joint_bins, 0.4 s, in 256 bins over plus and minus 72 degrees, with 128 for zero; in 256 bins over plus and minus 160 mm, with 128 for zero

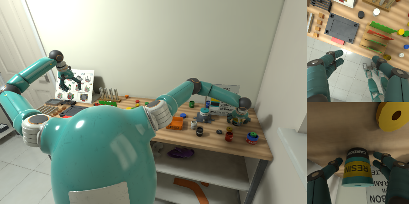R joints 92 62 132 76 114 70 -6, 271 -803 23, 43 -27 -86, 52 85 -1, 74, tips 0 -46 145, 12 45 147, -12 45 147. L joints 102 69 -56 91 -86 99 -52, 546 244 284, 25 -5 -97, -16 -99 1, 70, tips 0 44 145, 12 -43 146, -12 -43 146. Torso joints 458. Base. Camera -528 -148 708, 87 -11 -49, -16 -99 -6

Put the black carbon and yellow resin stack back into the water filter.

128 128 128 128 128 128 128 129 128 132 128 128 124 128 128 124 128 128 128 128 128 128 128 128 142 128 128 128 128 128 128 128 128 128 128 128 128 128
